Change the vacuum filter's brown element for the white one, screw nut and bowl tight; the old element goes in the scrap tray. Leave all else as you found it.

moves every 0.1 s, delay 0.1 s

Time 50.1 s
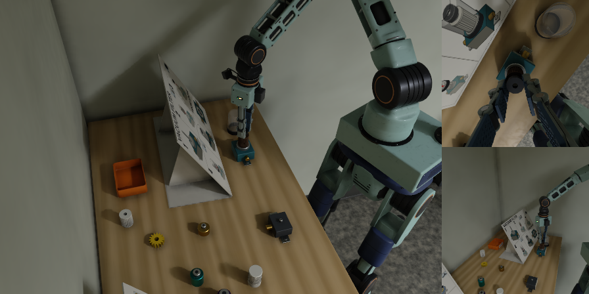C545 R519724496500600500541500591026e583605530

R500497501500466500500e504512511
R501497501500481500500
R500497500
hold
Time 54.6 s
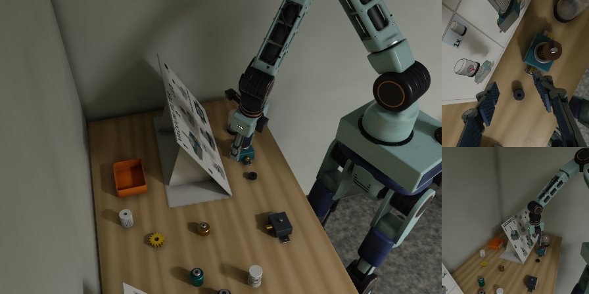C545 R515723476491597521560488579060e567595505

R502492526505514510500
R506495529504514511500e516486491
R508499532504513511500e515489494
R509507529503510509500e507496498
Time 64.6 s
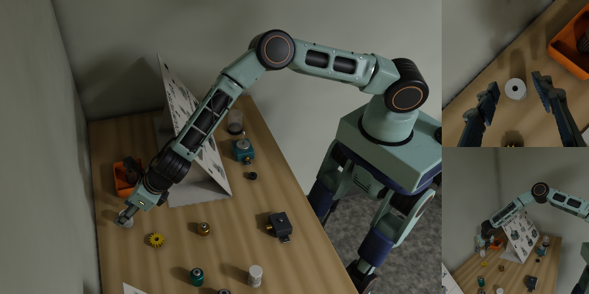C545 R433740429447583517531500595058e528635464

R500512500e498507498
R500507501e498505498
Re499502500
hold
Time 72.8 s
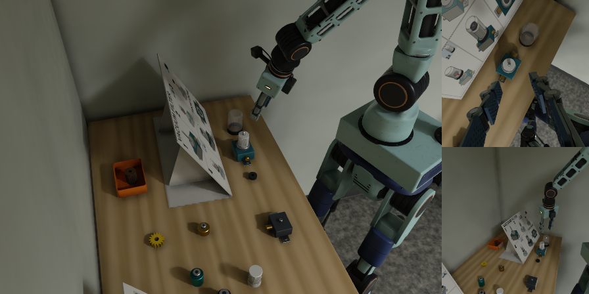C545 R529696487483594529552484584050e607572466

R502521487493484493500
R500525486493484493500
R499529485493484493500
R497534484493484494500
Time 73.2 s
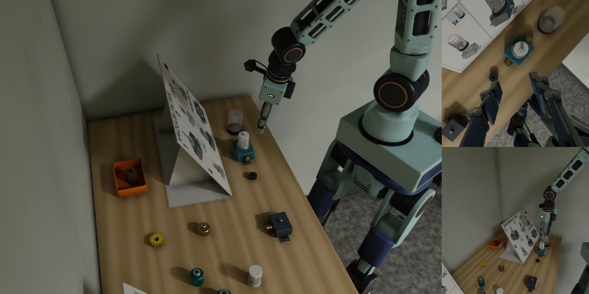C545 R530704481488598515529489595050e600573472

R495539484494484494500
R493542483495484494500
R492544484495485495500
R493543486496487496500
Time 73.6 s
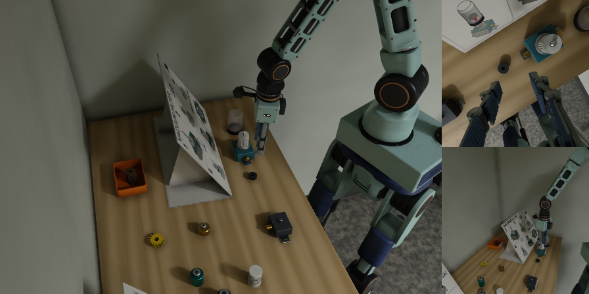C545 R528721474496600504504496600050e580580485

R495533491498491498500
R497521495499496499500
R499509498500498500500
hold
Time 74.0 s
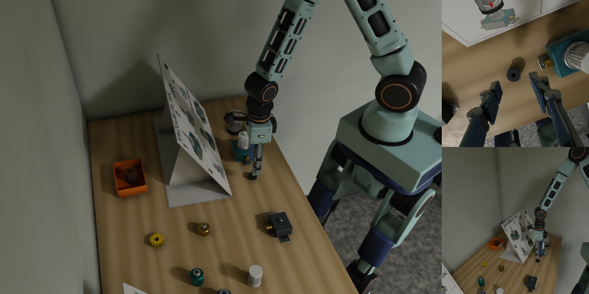C545 R525736470501600500490500600050e565590490

hold
hold
R500505499
R500511499
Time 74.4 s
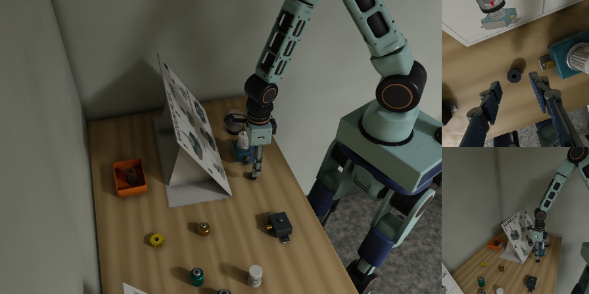C545 R525736470500600500490500599050e564591490

R500518499
R499521500
R500518499
R500512499
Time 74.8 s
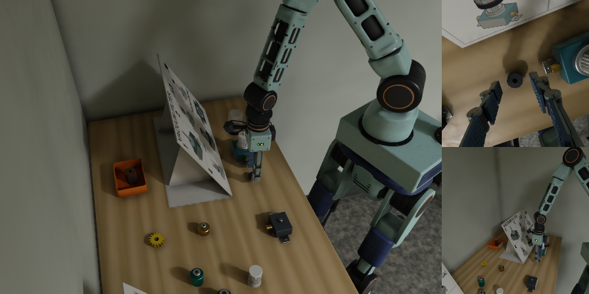C545 R525743470500600500490500599050e558595489

R501506500
R500502500
hold
hold
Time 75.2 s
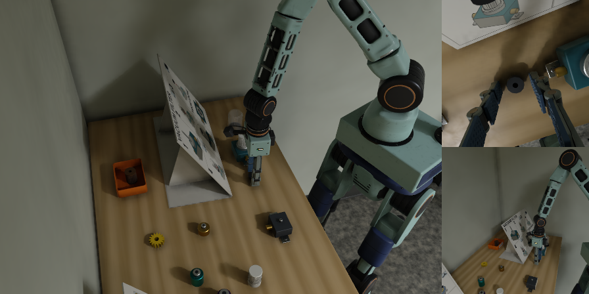C545 R525747470500600500490500599050e555597487

R500500500500500500460
R500500500500500500460
R500500500500500500460
R500500500500500500461
hold
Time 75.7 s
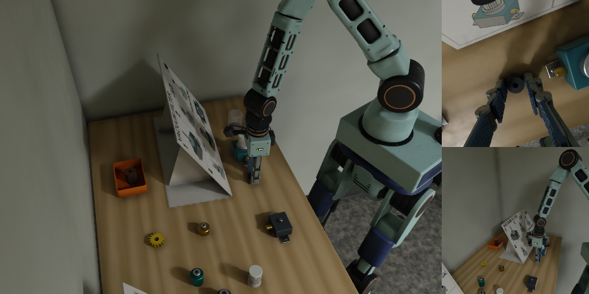C545 R525747470500600500490500599026e555597487

hold
R500496500
R500490500
R500480501
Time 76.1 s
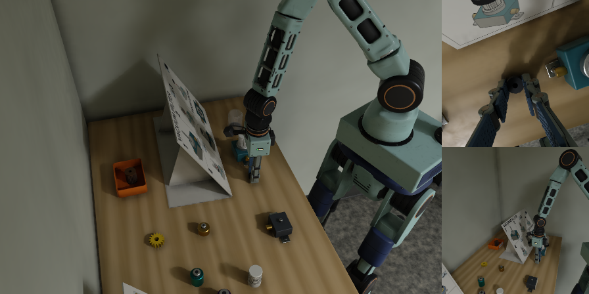C545 R525746470500600500490500599025e556596487

R500468501500499500500
R500459501500498500500
R499455501500497499500
R499457508500497499500e535484514
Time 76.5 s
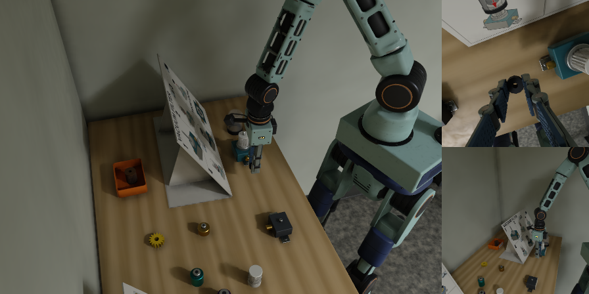C545 R525733470499600500488499599025e567589490

R497464520499497499500e533491524
R496476532499496500500e525501534
R496491539500496499500e516511542
R495501542500497500500e511517545
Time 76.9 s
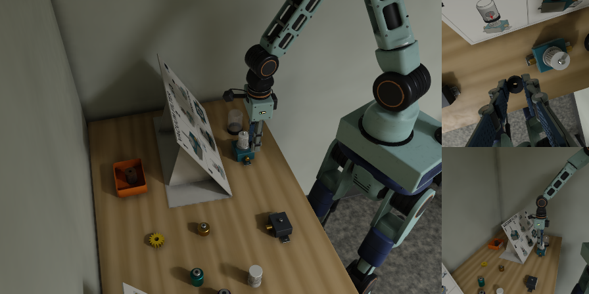C545 R524718477500600500483500599025e581584498

R495505541500497500500e510520543
R496505534e509519536
R497503523500498500500e507516527
R498502513e505510516
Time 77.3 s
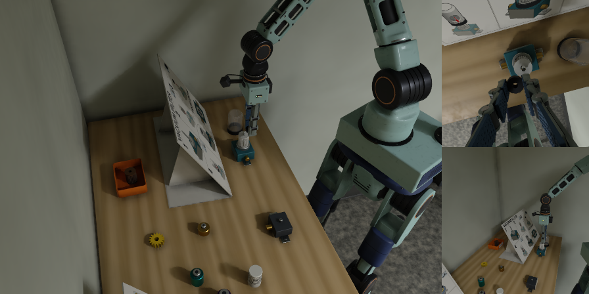C545 R523719494501600499479501598025e586592516

R499501506e502504506
R500500501e500500501
Re500499500
hold
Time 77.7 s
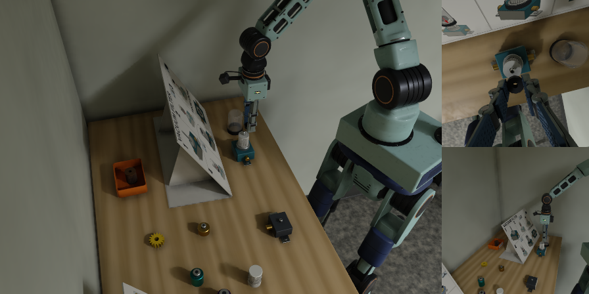C545 R523719498501600499478501597025e587595521

R498501499
R494502497
R491505497
R491507497
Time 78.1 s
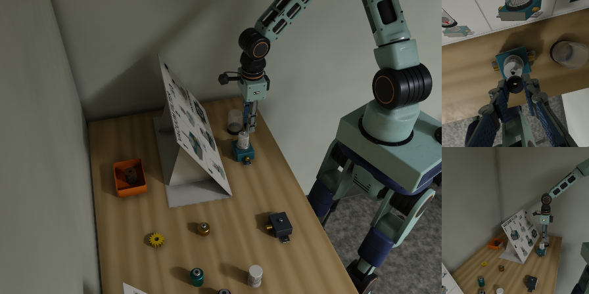C545 R522720497501600499477501597025e586596521

R494508498500500501500
R498507499
R500506500
R500506500
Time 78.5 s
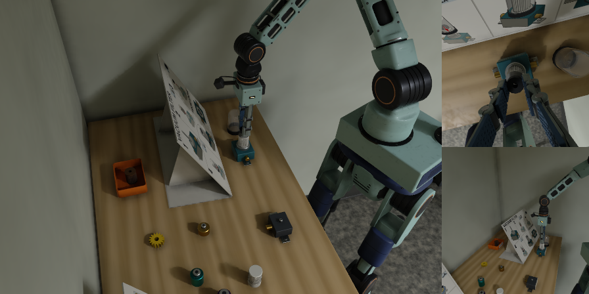C545 R519723496500600500477500597025e582598521

R500505500500507500500
R500502499500519500500
R500502499500533500500
R500502499500544500500
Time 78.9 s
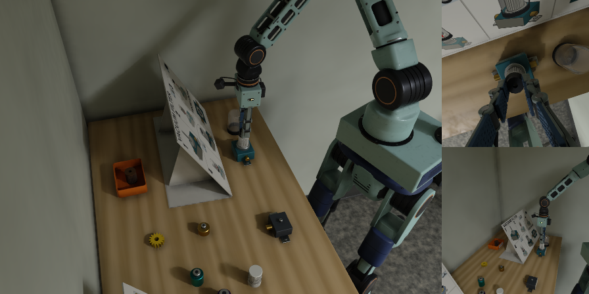C545 R519724497500600500490500600025e581597520

R500502500500551500500
R500502500499553500500e495492484
R500502500500553500500
R501502500500553500500
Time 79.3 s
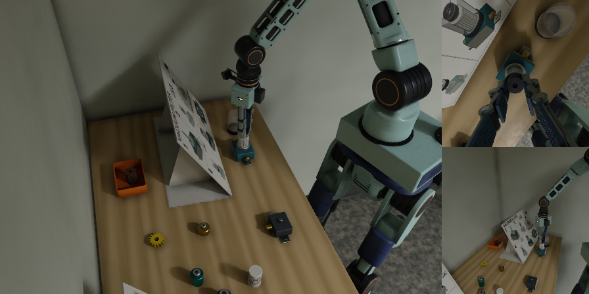C545 R519724496500600500557500582025e579593512

R501502500500552500500
R501502501500553500500
R501502501500553500500
R501502501500553500500
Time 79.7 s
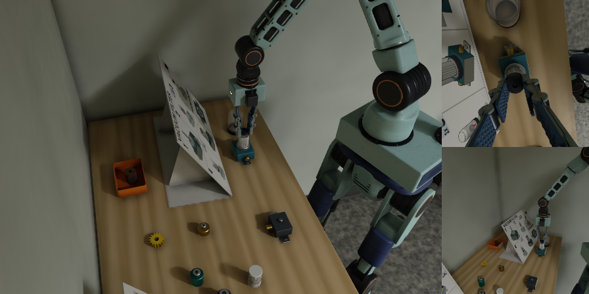C545 R519724496500600500598500518025e576589504

R502502501500553500500
R502502501500553500500e496497487
R502502501500552500500
R502502501500552500500
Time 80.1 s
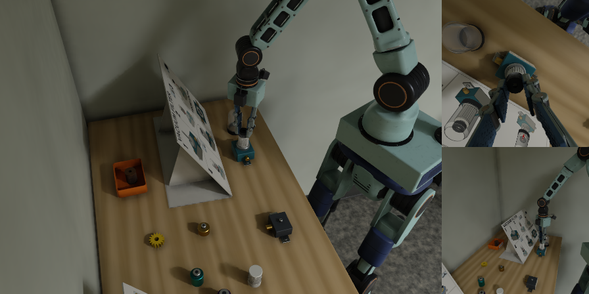C545 R518724496500600500582500443025e574587496

R503502501500554500500
R503502501500553500500
R503502500500553500500
R503502500500553500500
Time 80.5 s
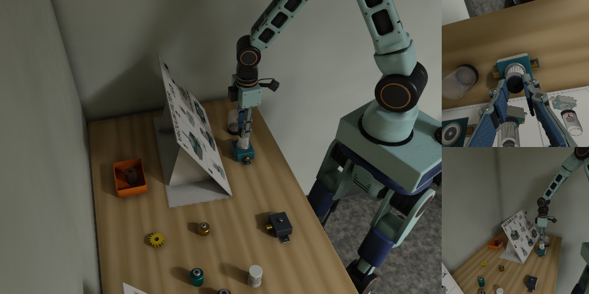C545 R518724496500600500518500402025e572585490

R503502500500553500500
R503502500500553499500
R503502499500553499500e495500488
R503502499500553499500
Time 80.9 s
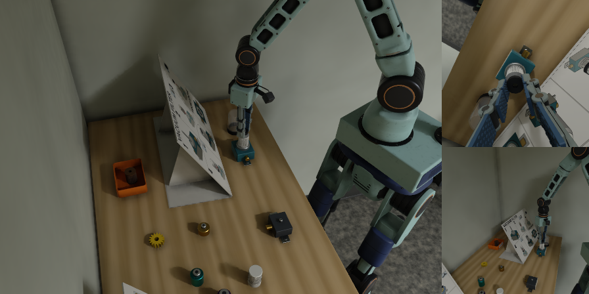C545 R518724497500600500444500417025e570585483

R503502499500553499500
R503502499500553500500
R502502499500553500500
R502502499500553500500
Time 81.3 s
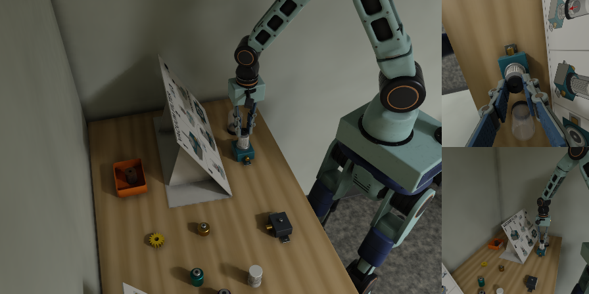C545 R518724497500600500402500482025e569585478

R502502499500553500500
R502502499500553500500e495502488
R501502499500552500500
R501502499500552500500
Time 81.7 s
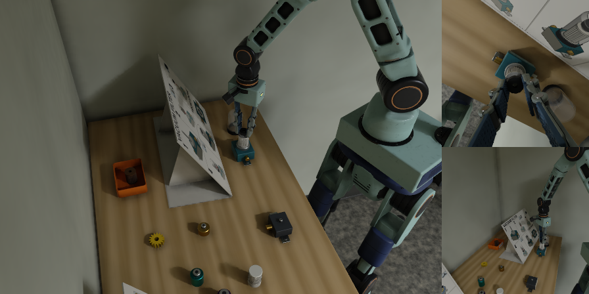C545 R518724497500600500418500557025e567585472

R501502499500553500500
R501502500500553500500
R501502500500548500500
R501502500501539500500e496504490
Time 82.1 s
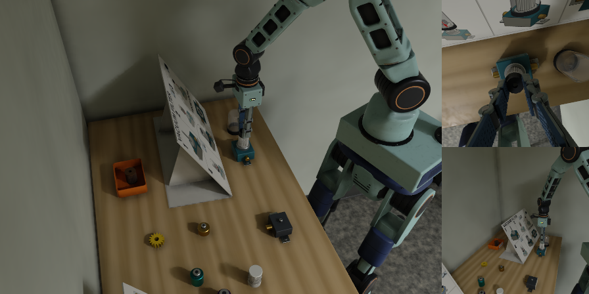C545 R518724496500600500482500598025e564586465

R501502500501527500500
R501502500500513500500
hold
hold
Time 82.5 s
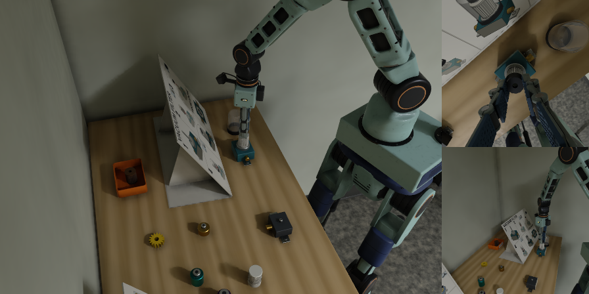C545 R518724496500600500522500598025e564587462

R501502501500500500515
R501502501500500500514
hold
hold
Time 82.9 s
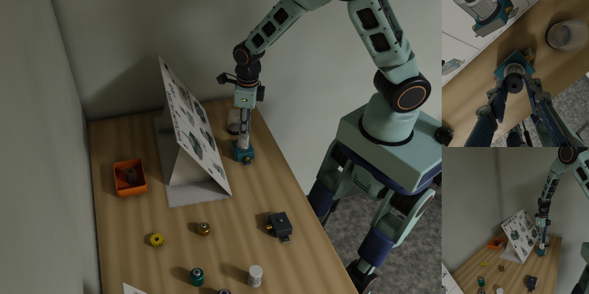C545 R518725496500600500523500597036e563587462

R499500499500498500500
R499500500500487500500
R500500500500474500500
R500500500500461500500
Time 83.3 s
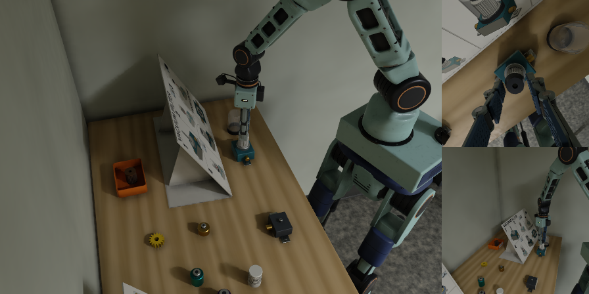C545 R518725496500600500515500599039e563587463

R500500500500452500500
R500499500500448500500
R500499500500448500500
R500500500500448499500
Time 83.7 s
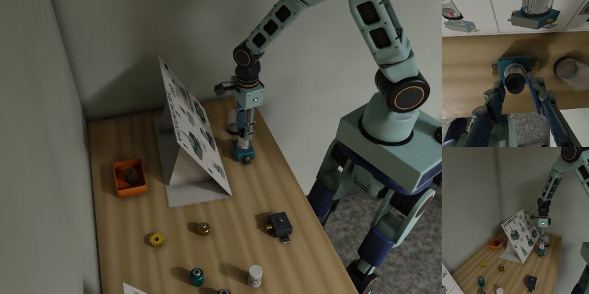C545 R518725496500600500450500587039e565586468

R500500500499448499500
R500500500499449500500
R500499500499449500500e506498518
R500500500500449500500
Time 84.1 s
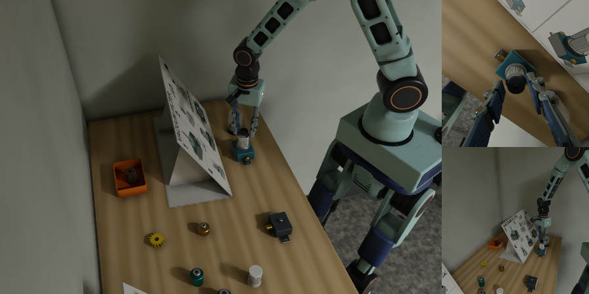C545 R518725497500600500403500526039e567585474

R500500500500448500500
R500500499499449500500
R500500500499448500500
R500500501500448500500
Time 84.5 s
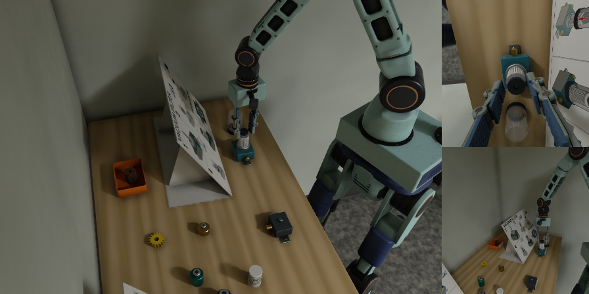C545 R518725496500600500413500451039e569585480

R500500500500448500500
R501500500500449500500
R501500500500449499500
R500500500500449499500e504503517
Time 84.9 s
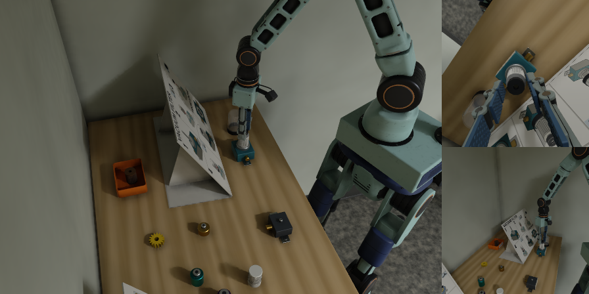C545 R519725497500600500474500404039e571585486

R499500500500449500500
R500500500499448500500
R500500500499448500500
R500500500500449500500
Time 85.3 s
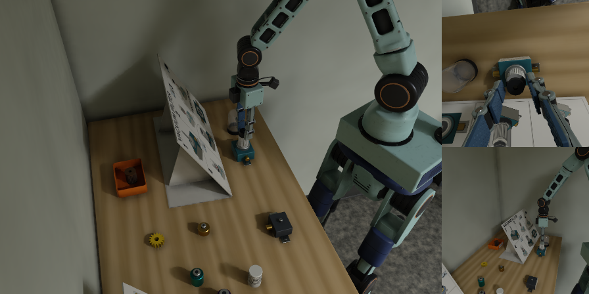C545 R519724496500600500549500413039e573586493

R500500500500448500500
R500500500500448500500
R500499500500448500500e506505519
R500500500500449500500
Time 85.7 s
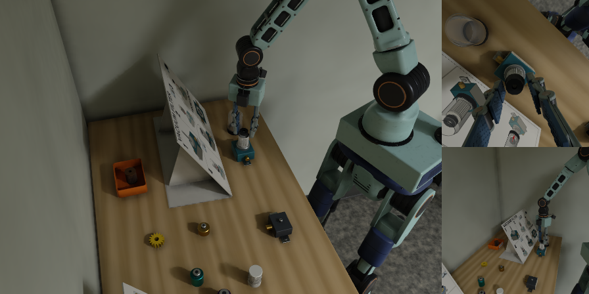C545 R519724497500600500596500473039e575588499

R500500500500449500500
R500500500500449500500
R500500500500449500500
R500500500499449500500
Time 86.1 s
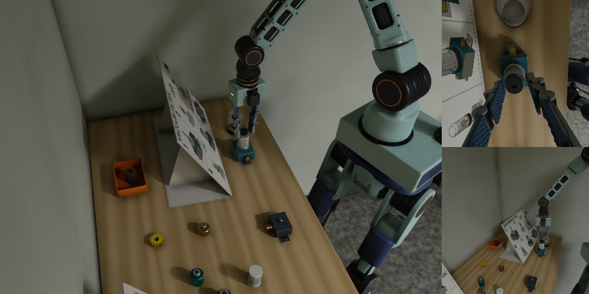C545 R519724497500600500587500549039e577590507

R500500500500448500500
R500500500500448500500e506512522
R500500500500450500500
R500500501500457500500
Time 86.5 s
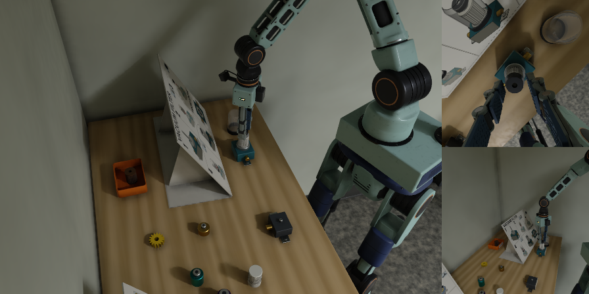C545 R519724496500600500527500596039e580595516

R500500500500467500500
R500500500500482500500
R500500500500494500500
hold
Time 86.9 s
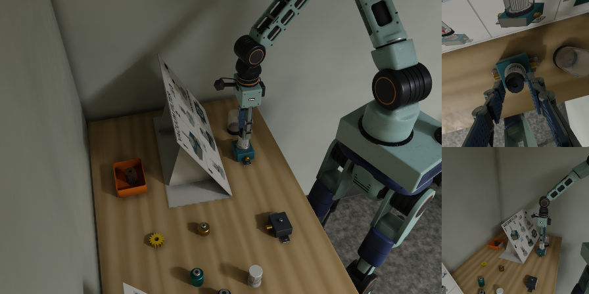C545 R519724497500600500479500598039e581598521

hold
R500500500500500500461
hold
hold
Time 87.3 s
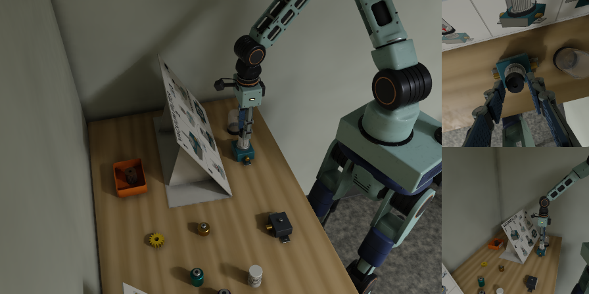C545 R519724497500600500477500597036e581598521

hold
hold
hold
R500500500500503500500
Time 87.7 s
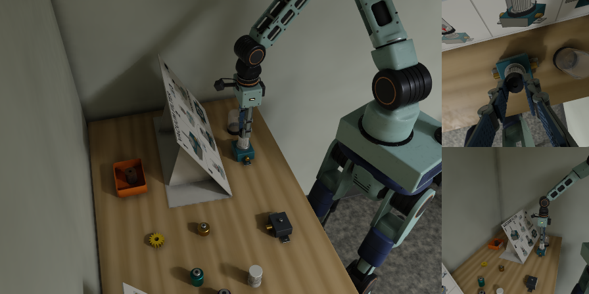C545 R519724497500600500477500597027e581598521

R500500500500513500500
R500500500500526500500
R500500500500539500500
R500500500500548500500e496490485
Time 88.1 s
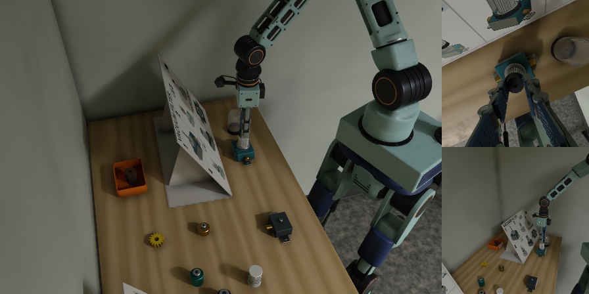C545 R519724497500600500505500600027e581596519

R500500500500551500500
R500500501500552500500
R500501501500552500500
R501501501500552500500
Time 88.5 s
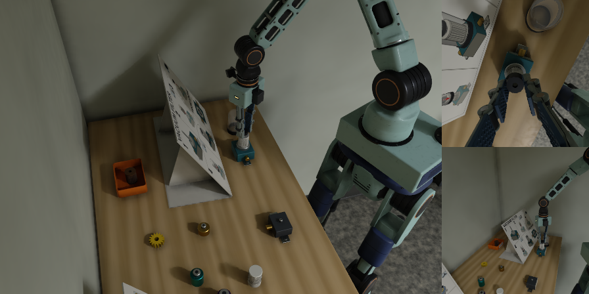C545 R519724496500600500573500569027e578592511

R501501501500552500500
R501501501500552500500
R501501501500552500500
R501501502500552500500
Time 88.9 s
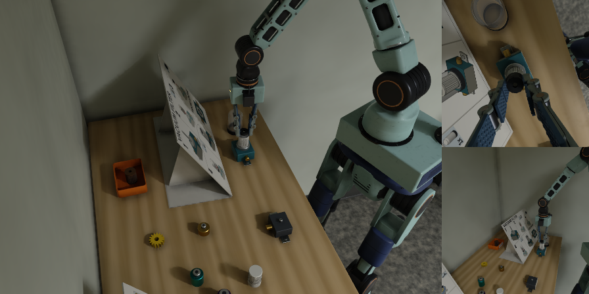C545 R518724496500600500600500497027e576589503

R502501502500552500500
R502501502501552499500e496497486
R502501501501552499500
R502501501500552499500
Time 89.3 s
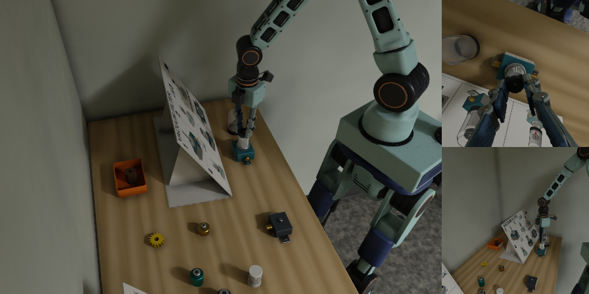C545 R518724496500600500569500428027e574587496

R503501501500552499500
R503501501500552499500
R503501501500552499500
R503501501500552499500
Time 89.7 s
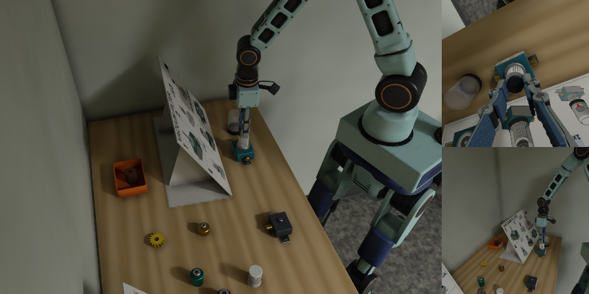C545 R518724496500600500498500400027e572585489

R503501500500552499500
R503501500500552499500
R503501500500552499500e496500489
R503501500500552499500
